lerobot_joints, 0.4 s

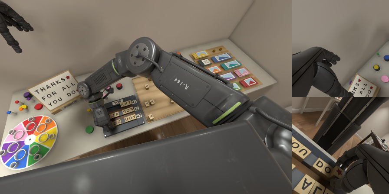R joints 88 -23 -132 62 154 -78 -127, 297 125 43, -16 -6 -98, -98 -13 17, 22, tips 12 21 104, 20 56 106, 5 56 105, -9 36 47, -18 35 43. L joints 148 62 -124 117 91 -71 52, 482 261 393, 0 0 -100, -100 0 0, 81, tips 13 10 103, 18 -89 104, 3 -90 105, -11 -90 102, -24 -88 86. Torso joints 738. Base. Head -13 61. Camera 117 -11 590, 47 -11 -88, -22 -98 0
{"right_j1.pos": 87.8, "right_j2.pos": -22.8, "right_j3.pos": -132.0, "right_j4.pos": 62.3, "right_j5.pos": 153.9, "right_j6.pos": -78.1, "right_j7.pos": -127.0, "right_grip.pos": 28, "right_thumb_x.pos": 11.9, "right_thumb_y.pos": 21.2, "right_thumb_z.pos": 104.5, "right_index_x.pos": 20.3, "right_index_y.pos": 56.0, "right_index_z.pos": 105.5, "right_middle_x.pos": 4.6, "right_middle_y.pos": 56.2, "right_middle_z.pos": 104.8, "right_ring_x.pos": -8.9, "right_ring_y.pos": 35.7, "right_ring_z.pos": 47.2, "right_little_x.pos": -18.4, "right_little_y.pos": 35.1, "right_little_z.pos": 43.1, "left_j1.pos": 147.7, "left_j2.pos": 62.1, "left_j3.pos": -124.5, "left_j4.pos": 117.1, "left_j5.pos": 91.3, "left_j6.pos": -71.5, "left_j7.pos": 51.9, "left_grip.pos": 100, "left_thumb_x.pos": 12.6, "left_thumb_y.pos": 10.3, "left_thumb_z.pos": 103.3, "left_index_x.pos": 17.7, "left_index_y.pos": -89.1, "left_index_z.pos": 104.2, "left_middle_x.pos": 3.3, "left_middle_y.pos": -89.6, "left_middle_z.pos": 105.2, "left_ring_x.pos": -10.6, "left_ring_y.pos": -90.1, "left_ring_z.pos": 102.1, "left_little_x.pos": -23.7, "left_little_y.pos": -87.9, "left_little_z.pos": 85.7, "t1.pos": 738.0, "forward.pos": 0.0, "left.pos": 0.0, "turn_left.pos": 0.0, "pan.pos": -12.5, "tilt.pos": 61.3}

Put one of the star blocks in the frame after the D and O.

{"right_j1.pos": 86.3, "right_j2.pos": -21.9, "right_j3.pos": -130.5, "right_j4.pos": 62.0, "right_j5.pos": 151.4, "right_j6.pos": -78.6, "right_j7.pos": -126.1, "right_grip.pos": 9, "right_thumb_x.pos": 13.7, "right_thumb_y.pos": 32.8, "right_thumb_z.pos": 101.9, "right_index_x.pos": 18.8, "right_index_y.pos": 49.4, "right_index_z.pos": 103.5, "right_middle_x.pos": 4.6, "right_middle_y.pos": 51.2, "right_middle_z.pos": 102.8, "right_ring_x.pos": -9.1, "right_ring_y.pos": 35.9, "right_ring_z.pos": 47.1, "right_little_x.pos": -18.1, "right_little_y.pos": 35.1, "right_little_z.pos": 43.1, "left_j1.pos": 147.7, "left_j2.pos": 62.1, "left_j3.pos": -124.5, "left_j4.pos": 117.2, "left_j5.pos": 91.3, "left_j6.pos": -71.4, "left_j7.pos": 52.0, "left_grip.pos": 100, "left_thumb_x.pos": 12.6, "left_thumb_y.pos": 10.3, "left_thumb_z.pos": 103.3, "left_index_x.pos": 17.7, "left_index_y.pos": -89.1, "left_index_z.pos": 104.2, "left_middle_x.pos": 3.3, "left_middle_y.pos": -89.6, "left_middle_z.pos": 105.2, "left_ring_x.pos": -10.6, "left_ring_y.pos": -90.1, "left_ring_z.pos": 102.1, "left_little_x.pos": -23.7, "left_little_y.pos": -87.9, "left_little_z.pos": 85.7, "t1.pos": 738.4, "forward.pos": 0.0, "left.pos": 0.1, "turn_left.pos": 0.0, "pan.pos": -12.5, "tilt.pos": 61.3}
